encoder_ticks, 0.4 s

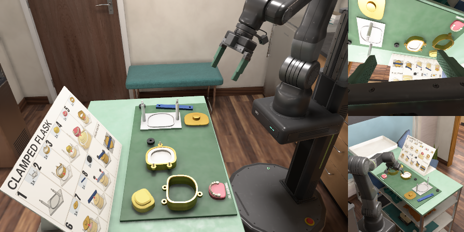R joints -25 -3 111 -10 44 19, 427 75 279, 48 10 -87, -20 98 0, 110. Torso joints 461. Base. Camera 789 825 652, -20 -80 -56, -97 25 -2
1761,2010,3308,1939,2550,2266,110,461,0,0,2048

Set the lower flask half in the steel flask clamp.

1761,2010,3308,1939,2549,2266,110,461,30,88,1926
